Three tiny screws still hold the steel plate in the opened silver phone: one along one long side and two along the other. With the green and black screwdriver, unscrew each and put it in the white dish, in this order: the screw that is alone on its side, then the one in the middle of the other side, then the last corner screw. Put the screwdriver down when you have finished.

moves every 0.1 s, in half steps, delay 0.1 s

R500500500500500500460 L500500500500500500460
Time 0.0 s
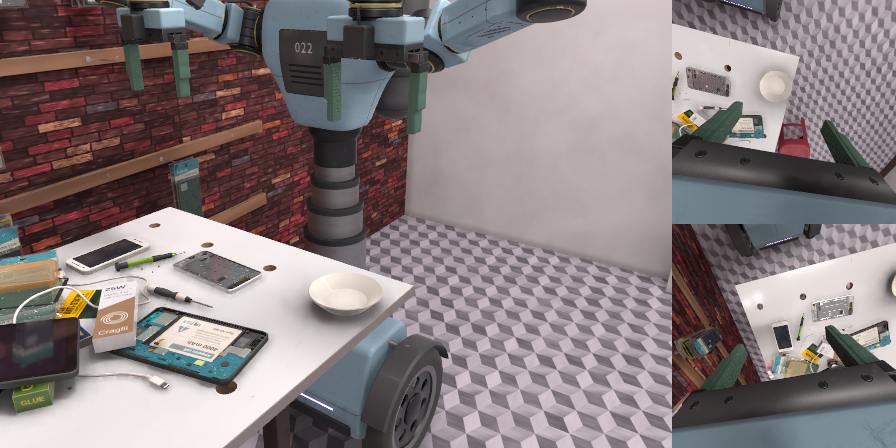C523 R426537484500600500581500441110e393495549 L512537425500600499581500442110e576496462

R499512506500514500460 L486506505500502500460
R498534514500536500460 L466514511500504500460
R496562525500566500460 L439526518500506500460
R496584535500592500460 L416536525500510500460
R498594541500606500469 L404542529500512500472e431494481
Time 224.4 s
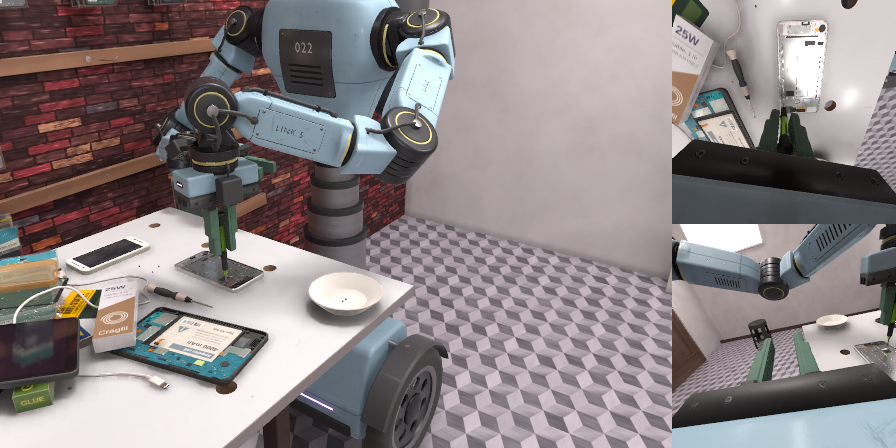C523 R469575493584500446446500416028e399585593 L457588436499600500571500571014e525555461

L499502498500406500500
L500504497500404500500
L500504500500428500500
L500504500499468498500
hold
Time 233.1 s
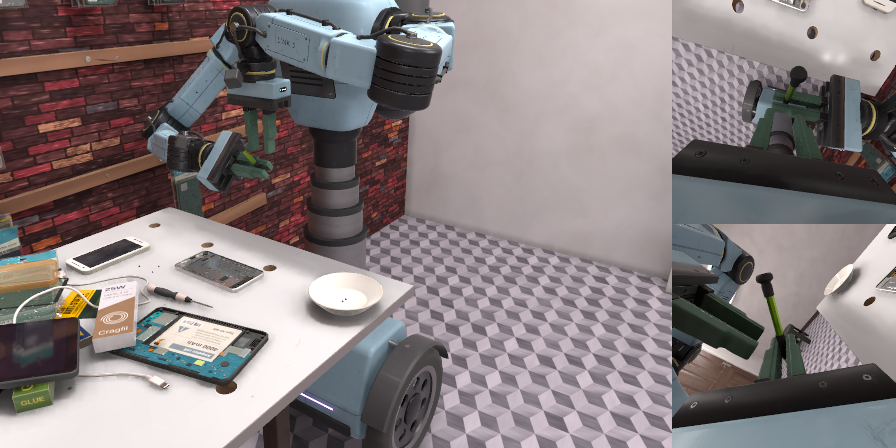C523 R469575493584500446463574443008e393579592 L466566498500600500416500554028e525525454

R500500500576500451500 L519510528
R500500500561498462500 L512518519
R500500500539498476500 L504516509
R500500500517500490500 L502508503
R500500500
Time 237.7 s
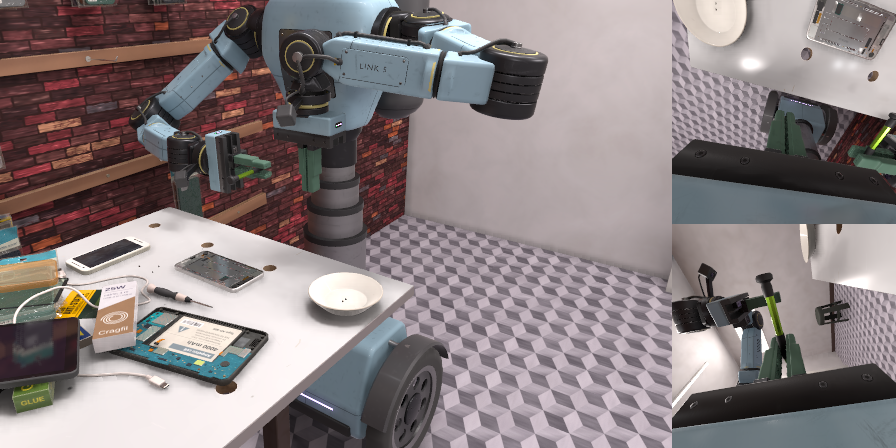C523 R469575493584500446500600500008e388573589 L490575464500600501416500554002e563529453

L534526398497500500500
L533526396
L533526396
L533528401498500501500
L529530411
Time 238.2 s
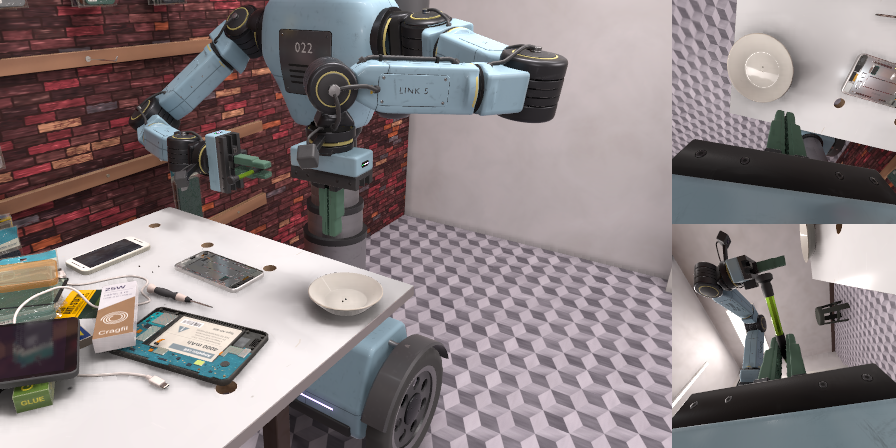C523 R469575493584500446500600500008e388573589 L499582436501600500416500554002e571530456

L522534429
L510544460
L503548488
L500532500
L498512501
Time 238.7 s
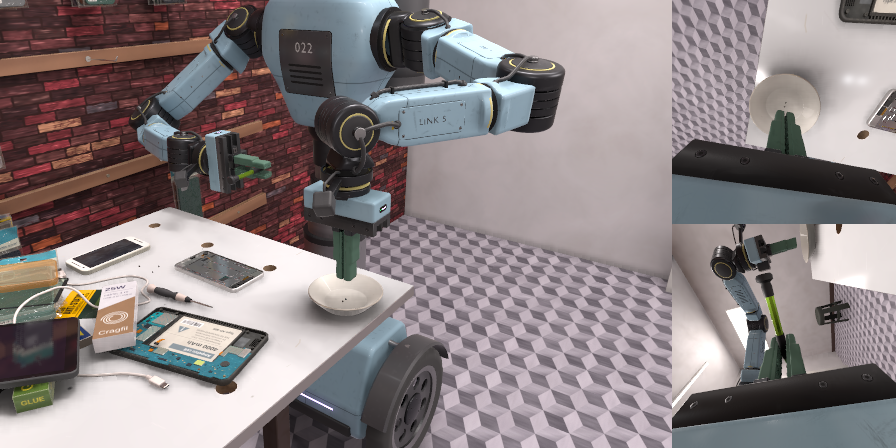C523 R469575493584500446500600500008e388573589 L503593423500600500416500554002e571534456

hold
hold
L506508511
L510518517
L510526513e510498503
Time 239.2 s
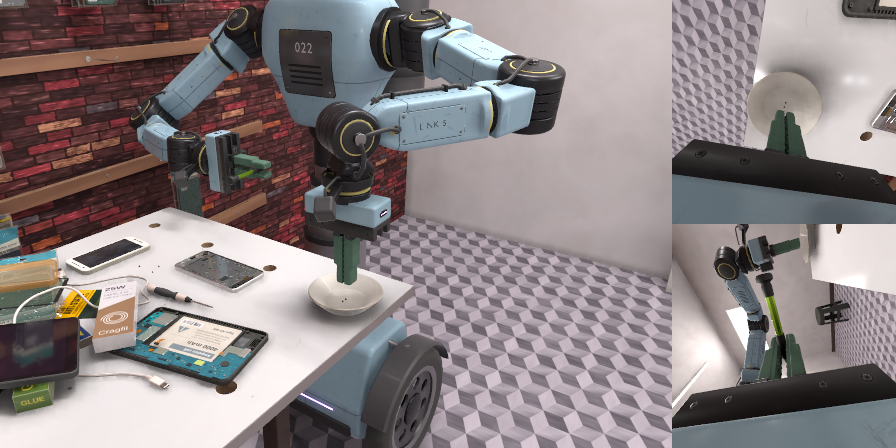C523 R469575493584500446500600500008e388573589 L504595425500600500416500554002e571535456

L504530505e500502500
L498524501
L498516501
L499506498
L500504500
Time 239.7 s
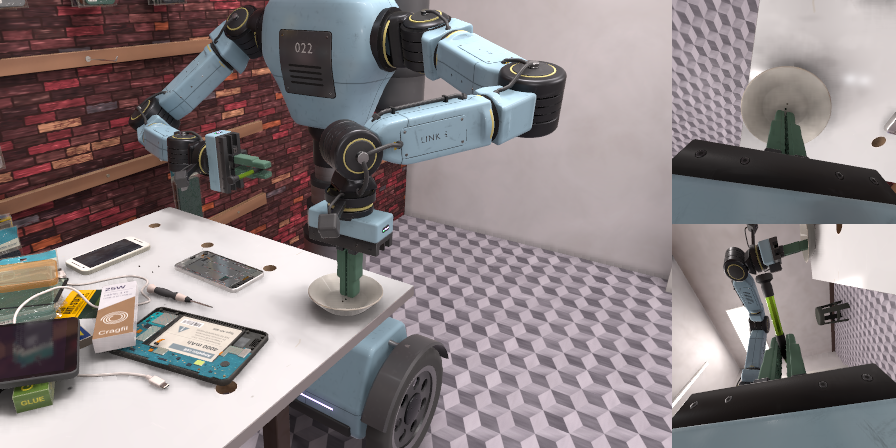C523 R469575493584500446500600500008e388574589 L505601426500600500416500554002e572536457

L500502500
hold
hold
L500500500500500500510
hold
hold
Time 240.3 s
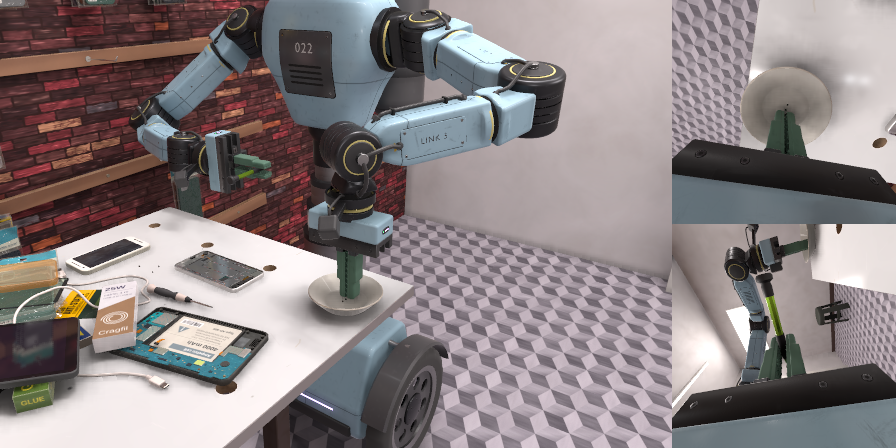C523 R469575493584500446500600500008e388574589 L505601426500600500416500554009e572536457

hold
hold
hold
L500486500500500500516
L498472501
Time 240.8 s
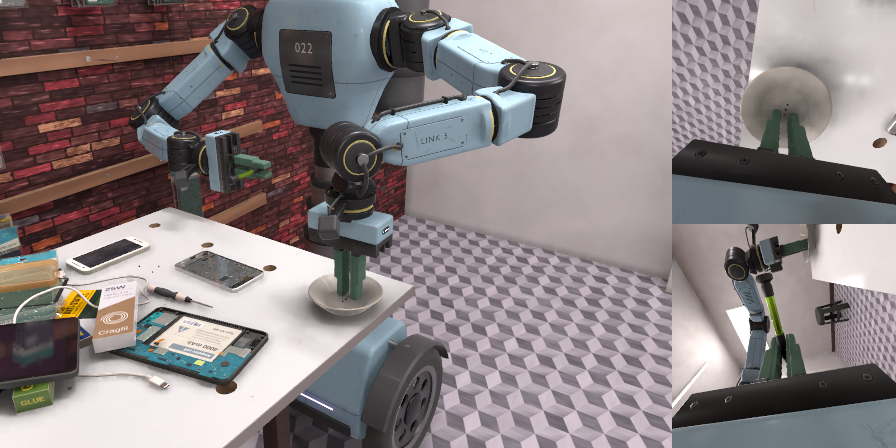C523 R469575493584500446500600500008e388574589 L505601426500600500416500554012e572536457

L493456508
L485446521
L466448548
L448452574502500499500
L438456588
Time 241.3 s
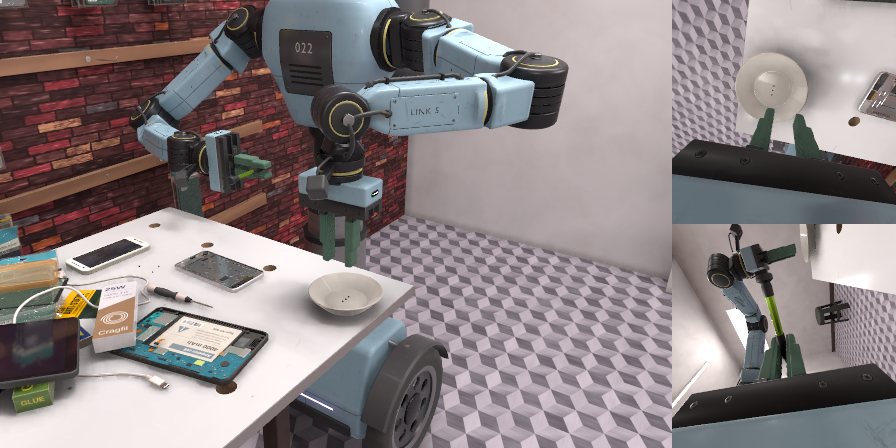C523 R469575493584500446500600500008e388574589 L500589433500600500416500554028e572533456

L436456592502500499500
L436458592e444488485
L435456590503500500500e436484485
L437456589504500499500
L437458589
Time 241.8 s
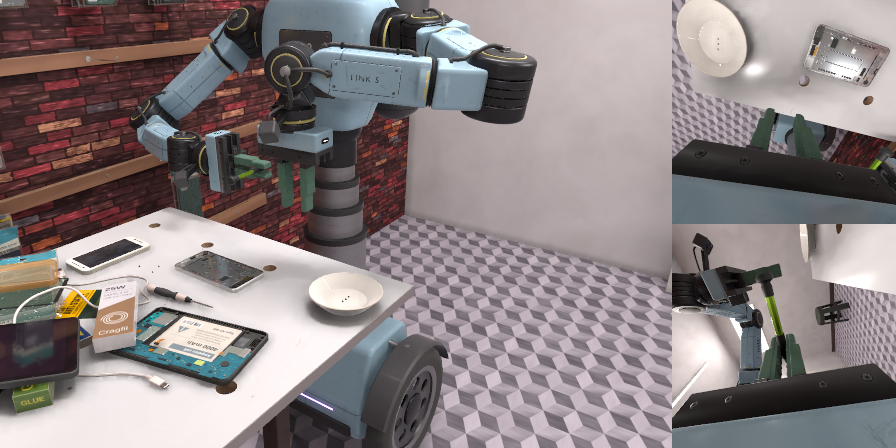C523 R469575493584500446500600500008e388574589 L483577457501600501416500554028e559530452

L436456592502500499500
L437460589502500499500
L436472578
L439490565
L446508548502500499500
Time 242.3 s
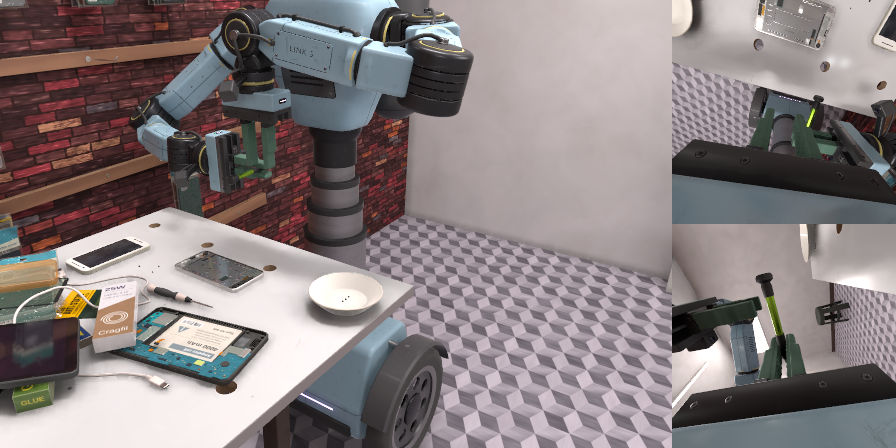C523 R469575493584500446500600500008e388574589 L466567480502600502416500554028e536527452

L457522532
L476530515
L492530506
L500524500e504506499
L501518502
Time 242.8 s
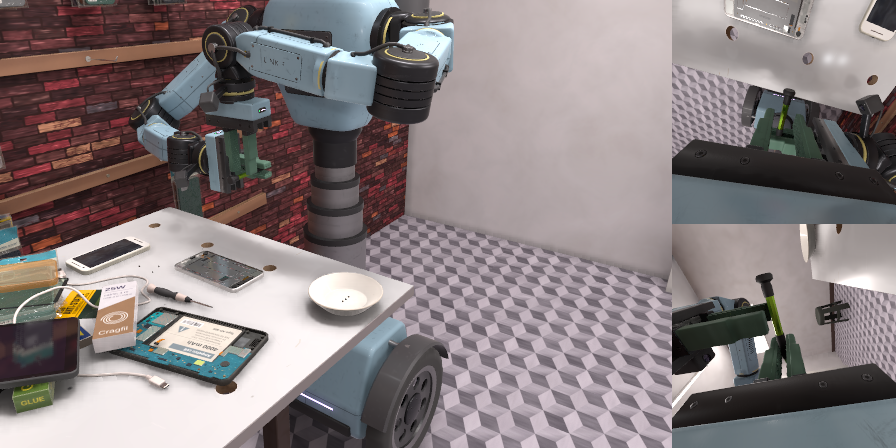C523 R469575493584500446500600500008e388574589 L458573487502600502416501554028e524530454

L500510500
hold
hold
hold
L500498500500500500472
hold
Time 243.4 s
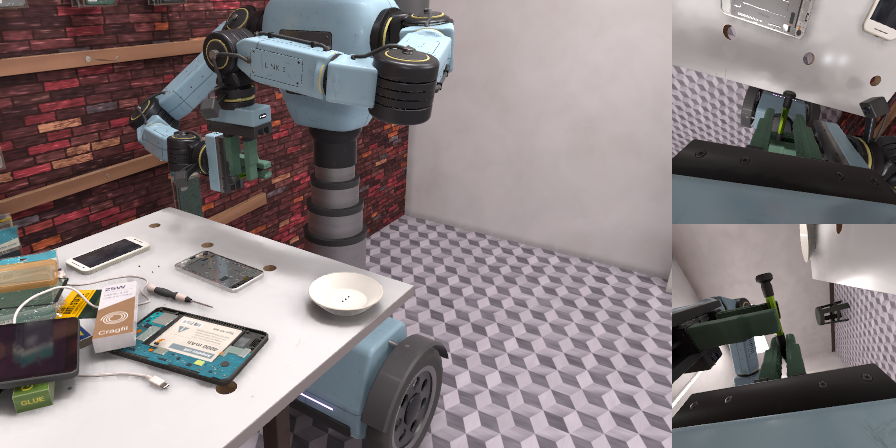C523 R469575493584500446500600500008e388574589 L458575487502600502416501554028e525531454

L500500500
hold
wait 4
R500500500500500500520
hold
hold
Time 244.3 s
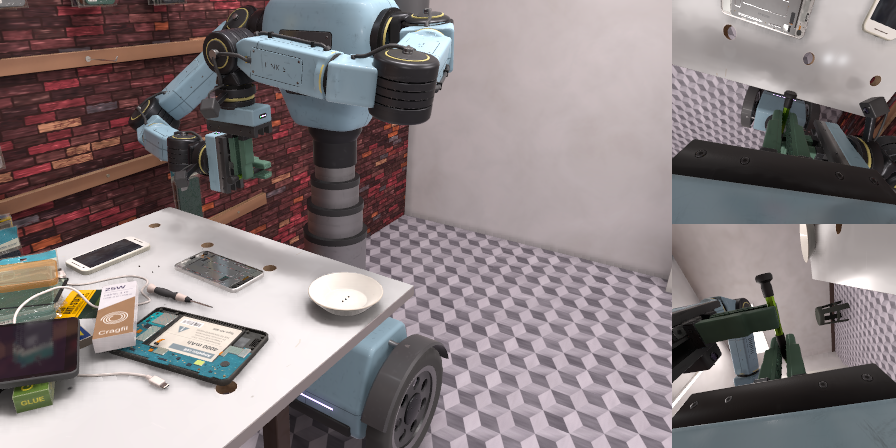C523 R469575493584500446500600500011e388574589 L458575486502600502416501554008e525531454

hold
hold
hold
L506500495
L519500488
L528498474500502500500
